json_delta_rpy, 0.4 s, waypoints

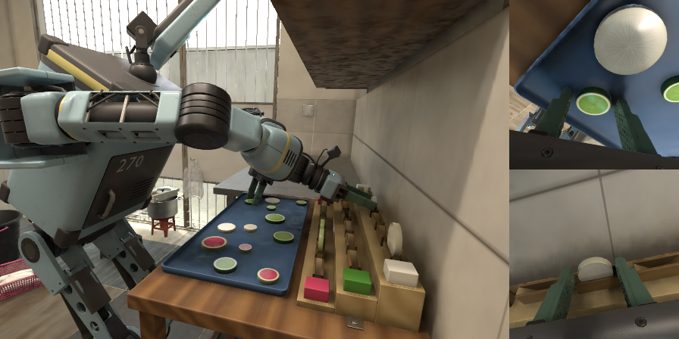R 734 53 102, 94 0 -34, 0 -100 -1, 50. L 386 205 19, -29 -19 -94, 57 -82 -1, 51. Base. Camera 619 -645 310, -25 94 -21, 96 27 3

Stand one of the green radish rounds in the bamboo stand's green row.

{"right": {"position": {"x": -1.8, "y": -1.4, "z": 0.0}, "rotation": {"roll": 0.0, "pitch": 0.1, "yaw": -0.1}}, "left": {"position": {"x": 0.3, "y": -0.3, "z": 1.7}, "rotation": {"roll": 0.2, "pitch": -0.1, "yaw": 0.0}, "grip": 0.36}}
